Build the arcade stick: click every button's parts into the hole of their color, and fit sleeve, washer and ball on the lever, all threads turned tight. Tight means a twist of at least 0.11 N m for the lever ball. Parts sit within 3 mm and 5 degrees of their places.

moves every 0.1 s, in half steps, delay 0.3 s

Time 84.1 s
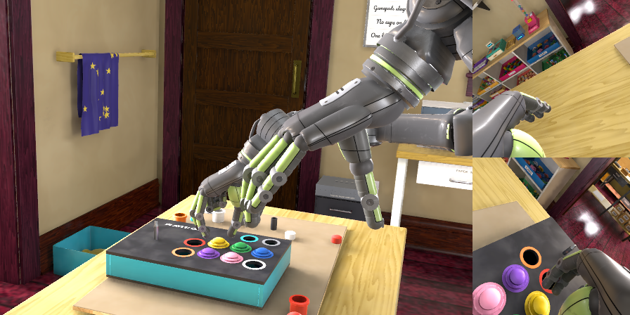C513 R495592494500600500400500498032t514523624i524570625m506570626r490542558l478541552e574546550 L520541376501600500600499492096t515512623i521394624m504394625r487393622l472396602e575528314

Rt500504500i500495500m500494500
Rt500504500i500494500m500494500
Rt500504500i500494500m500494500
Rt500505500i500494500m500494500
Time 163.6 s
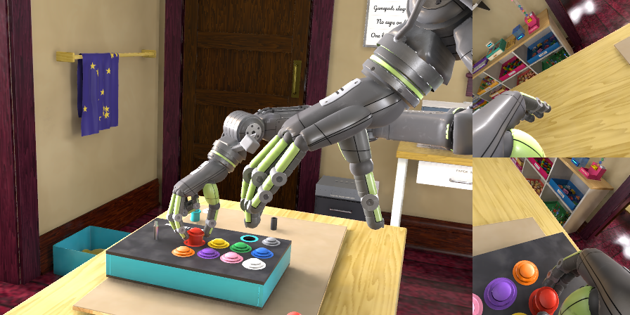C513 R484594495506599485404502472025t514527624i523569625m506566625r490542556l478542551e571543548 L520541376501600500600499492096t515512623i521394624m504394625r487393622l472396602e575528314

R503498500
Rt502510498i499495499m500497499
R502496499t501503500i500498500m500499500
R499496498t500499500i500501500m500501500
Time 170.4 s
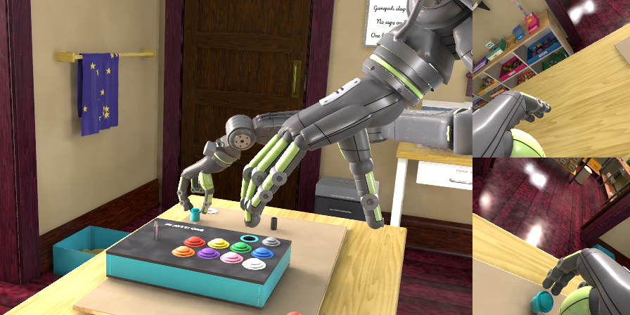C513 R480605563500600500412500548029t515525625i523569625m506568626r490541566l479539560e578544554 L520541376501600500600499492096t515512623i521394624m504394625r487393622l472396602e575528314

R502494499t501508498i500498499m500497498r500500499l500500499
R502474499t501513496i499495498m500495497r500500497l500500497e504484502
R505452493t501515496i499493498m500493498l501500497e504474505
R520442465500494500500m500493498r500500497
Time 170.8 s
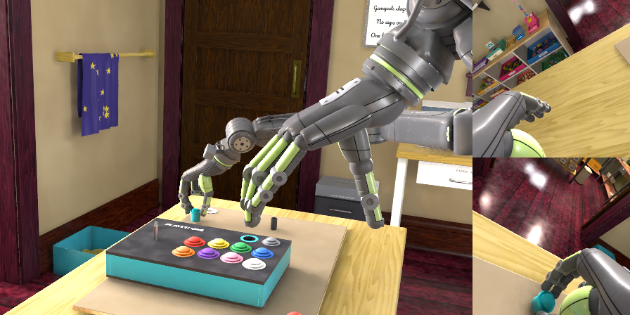C513 R480606563500600500412500548023t515527625i524565626m506564626r490541566l479539560e578545553 L521541376501600500600499492096t515512623i521394624m504394625r487393622l472396602e575528314

R538446433500488500500i499492498r500500497l501501497
R546458415500484500500
R547464409500484500500r500500497l500500498
R547474406499484498500r500501497l500500498
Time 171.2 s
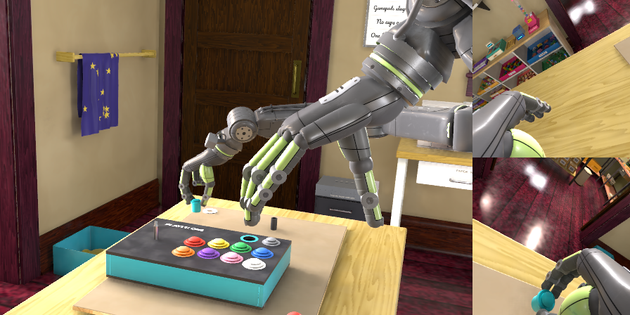C513 R481598560500600500412500547020t515529624i524566625m506563625r490541563l479539557e580541555 L520541376501600500600499492096t515512623i521394624m504394625r487393622l472396602e575527314

R549478405499484498500
R548484404499484498500e508490506
R549488405500486500500r500501498l500501498e503492500
R550492404500486500500e499494498
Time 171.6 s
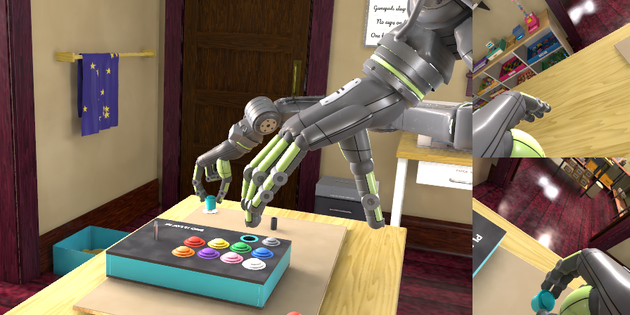C513 R491590542500600500407500537020t515529624i524565625m506563625r490541559l479540554e586538560 L521541376501600500600499492096t515512623i521394624m504394625r487393622l472396602e575528314

R549496405499484498500
R542500413500484497500t502514496r499501499l500501499
R537504425500488497500
R529506445500492500500
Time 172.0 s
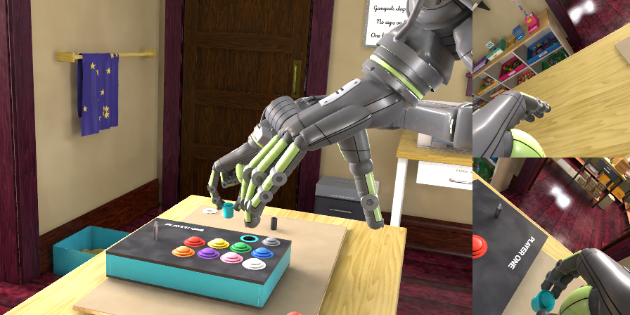C513 R501588521499600500404499526020t515529624i524565625m506563625r490542557l479541551e588537560 L520541376501600500600499492096t515512623i521394624m504394625r487393622l472396602e575528314

R521506462500494500500
R510502481t501509498i499495499m500496499
hold
R501498502m500496498
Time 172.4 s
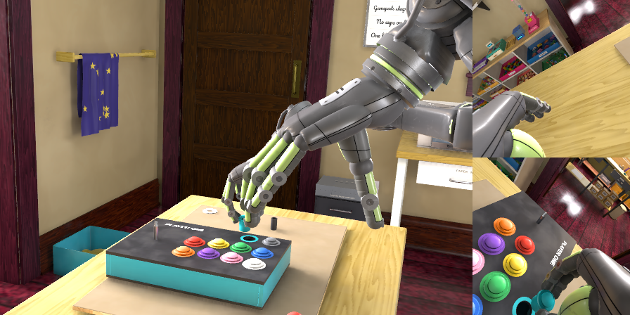C513 R508589505500600500402500517020t515529624i524565625m506563625r490543556l478542551e585537559 L520541376501600500600499492096t515512623i521394624m504394625r487393622l472396602e575528314

hold
hold
hold
hold
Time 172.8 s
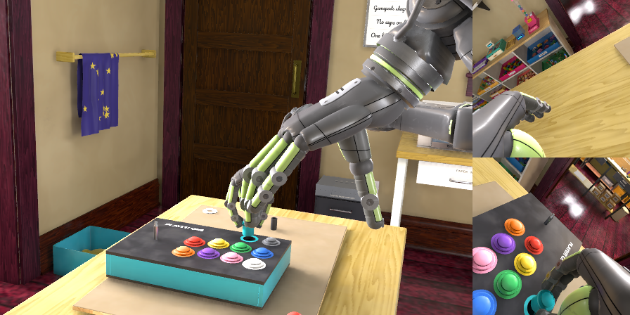C513 R509589503500600500401500516021t515529624i524566626m506563626r490543556l478542551e584538558 L520541376501600500600499492096t515512623i521394624m504394625r487393622l472396602e575528314

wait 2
R504504502
R507510502
R507518502
R504522502
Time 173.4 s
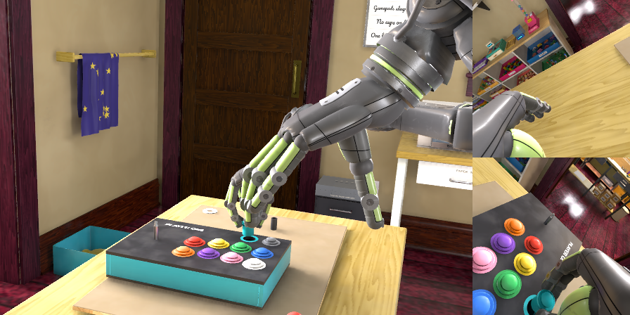C513 R509589503500600500401500516021t516529624i524566626m507563625r490543556l478542551e584538558 L520541376501600500600499492096t515512623i521394624m504394625r487393622l472396602e575528314

R501520502
R501514502
hold
hold
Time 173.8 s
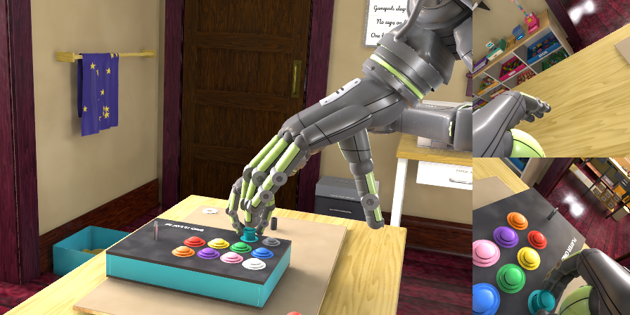C513 R510594503500600500401500516021t516529624i524566626m507563625r490543556l478542551e585539559 L520541376501600500600499492096t515512623i521394624m504394625r487393622l472396602e575528314

hold
R502498499t500505499i499497499m500498499
R500494497t500499500i500499500m500499500
R500486497t500498500i500502500m500502500
R502478499t500498500i500503500m500503500
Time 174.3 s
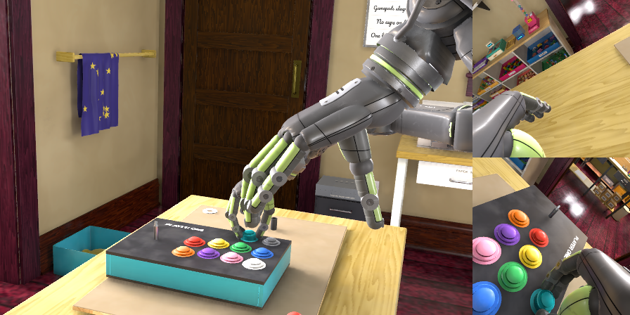C513 R510595503500600500401500516021t516529624i524566626m507563625r490543556l478542551e585540559 L520541376501600500600499492096t515512623i521394624m504394625r487393622l472396602e575528314

R502484499
Rm500502500
Rr500498503l500499501
Ri500499500m500501500r500498506l501498505
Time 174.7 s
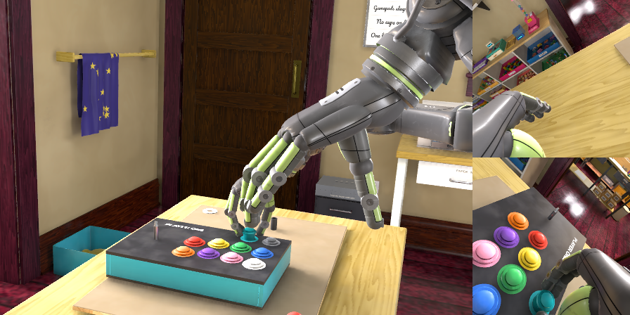C513 R510593503500600500401500516025t515526625i524567626m507565625r490543556l478542551e584539558 L520541376501600500600499492096t515512623i521394624m504394625r487393622l472396602e575528314

Rt500506500i500494500m500495500r500498510l501498509
R503498500
Rt500505500i500494500m500495500r500500504
R503500500t500505500i500494500m500495500l500500501
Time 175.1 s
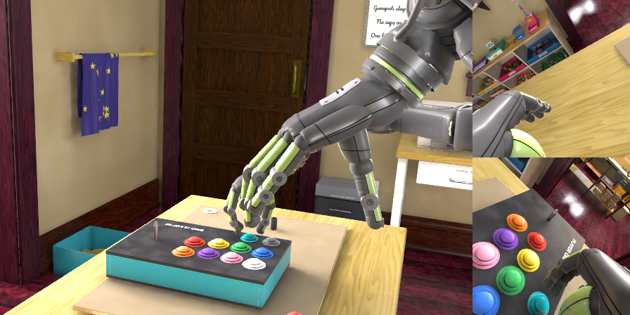C513 R510592503500600500401500516027t515526625i524568626m507567625r490541559l478540552e584539558 L520541376501600500600499492096t515512623i521394624m504394625r487393622l472396602e575528314

Rt500505500i500494500m500495500
Rt500505500i500494500m500495500
Rt500505500i500494500m500495500
R501504502t499505500i499494500m500495500e503496503
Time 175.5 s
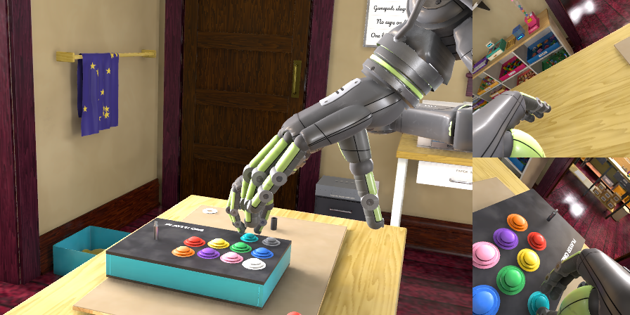C513 R510592503500600500401500516013t515532625i524561626m507561625r490540566l479539560e584539558 L520541376501600500600499492096t515512623i521394624m504394625r487393622l472396602e575528314

R501512502t499505500m500495500e501500502
R501522502t500502499i499497499m500499500e501508502
R504532502t501508497i499495498m499497499r500500498l500500499e500514500
R506542501t501509497r500500497l500500497e501514502
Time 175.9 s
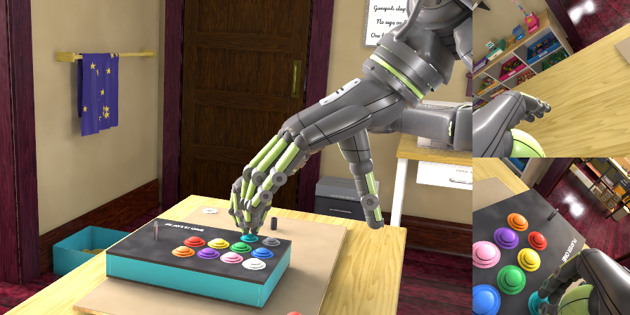C513 R510593503500600500401500516000t515539625i524553626m507554625r490540566l478539560e584539558 L520541376501600500600499492096t515512623i521394624m504394625r487393622l472396602e575528314

R505548503m500497499r500500497e500512500
R505550503r500500497l501501497
Rt502511497i500498499
Rt502512496i499497499m500497499r500501498l500501498
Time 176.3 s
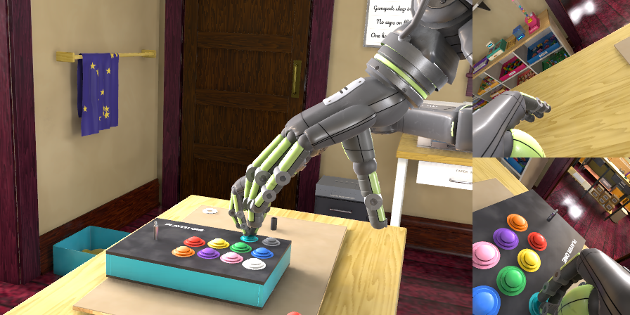C513 R510594503498600500401498516000t514539625i523549625m506552625r490540565l478539558e584540558 L521541376501600500600499492096t515512623i521394624m504394625r487393622l472396602e575528314

hold
R507544502t502513496m500496499r500500498l500500498
R508512504t502508497i500502500m500501500r500499500l501500500
R510478510t501497499i502513502m500510501r500500502l501499503
R517466540500508497500t501488500i502516501m500514501r500500505l500499504
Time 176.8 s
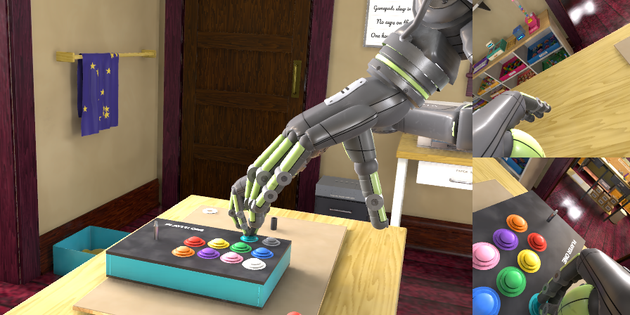C513 R509594503497600500401497516000t514538625i523548625m506551624r490541561l478541555e584539558 L521541376501600500600499492096t515512623i521394624m504394625r487393622l472396602e575528314

R527468571498516501500i500515500m500513501l500500503
R534484586498520501500l500500502
R534496588500520500500t500496500r500500502
R533508590500520500500i500501500r500500501
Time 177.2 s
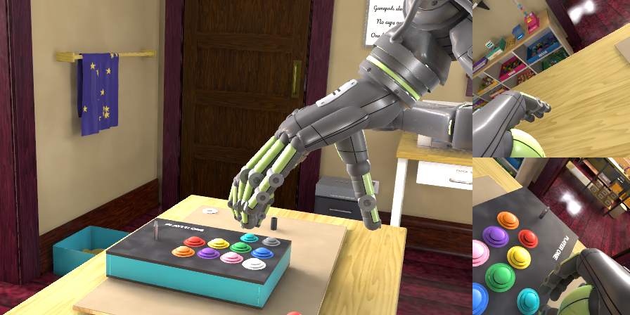C513 R511590508500600500402500520015t515532624i525562626m506563625r490540564l478540557e587538560 L520542376501600500600499492096t515512623i521394624m504394625r487393622l472396602e575528314

R531514588500522500500t500499500l500499501
R530518587500522500500
R529520585500520500500
R530526584500520500500
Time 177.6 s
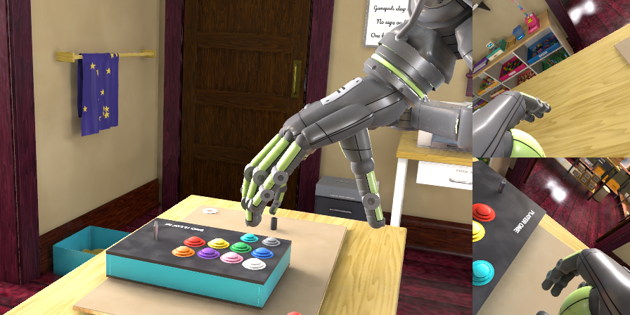C513 R518590528500600500406500534026t515526624i524567625m506567625r490540566l478539559e602538566 L521541376501600500600499492096t515512623i521394624m504394625r487393622l472396602e575528314

R529532580500520500500
R524534566500518500500
R517530548502514499500
R510518525502508499500
